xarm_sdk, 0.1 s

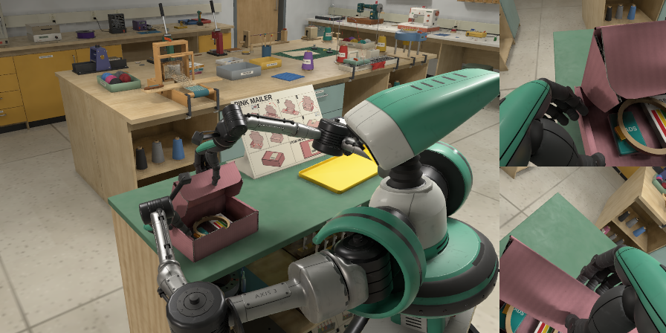R 589 15 184, -1 -1 -100, 97 -23 0, 38, tips 15 20 124, 21 74 126, 4 73 125, -13 74 122, -27 76 109. L 592 140 84, -11 -57 -81, -99 15 3, 52, tips 17 -13 125, 21 -80 126, 4 -81 125, -12 -81 121, -27 -84 110. Base. Camera -133 835 734, 52 -74 -43, -82 -58 0
right.set_servo_cartesian([589.2, 15.2, 184.3, -179.8, 0.7, 76.6])
right.set_gripper_position(338)
right.move_thumb(14.5, 20.4, 123.6)
right.move_index(20.9, 73.7, 125.7)
right.move_middle(3.6, 73.4, 125.3)
right.move_ring(-12.6, 74.3, 121.8)
right.move_little(-27.0, 76.2, 108.9)
left.set_servo_cartesian([592.3, 140.1, 83.7, 178.2, -35.6, -97.6])
left.set_gripper_position(464)
left.move_thumb(17.4, -13.2, 124.6)
left.move_index(20.8, -80.3, 126.0)
left.move_middle(4.3, -80.8, 124.9)
left.move_ring(-12.5, -81.2, 121.4)
left.move_little(-27.3, -83.6, 109.7)
base.move(0.0, 0.0, 0.0)

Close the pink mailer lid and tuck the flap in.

right.set_servo_cartesian([571.8, 20.5, 159.0, -185.2, 0.6, 76.5])
right.set_gripper_position(331)
right.move_thumb(16.3, 20.4, 124.3)
right.move_index(20.9, 72.9, 125.7)
right.move_middle(3.7, 73.1, 125.2)
right.move_little(-27.0, 76.3, 108.9)
left.set_servo_cartesian([592.4, 138.8, 68.3, 178.0, -35.2, -97.5])
left.set_gripper_position(455)
left.move_thumb(5.0, -14.1, 124.0)
left.move_index(20.5, -79.6, 126.2)
left.move_middle(4.3, -80.1, 124.9)
left.move_ring(-12.4, -82.0, 121.4)
